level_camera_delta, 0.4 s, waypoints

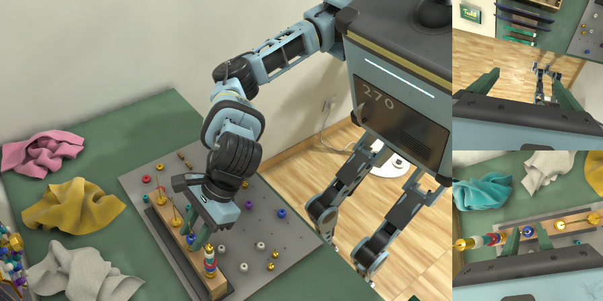R -69 626 366, -43 86 -29, -57 0 82, 33. L 391 391 252, 0 100 0, -57 0 82, 110. Base. Camera 743, 0 72 70, 100 0 0

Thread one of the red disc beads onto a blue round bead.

R530510550501500500503 L500500500500500500500 B500499500
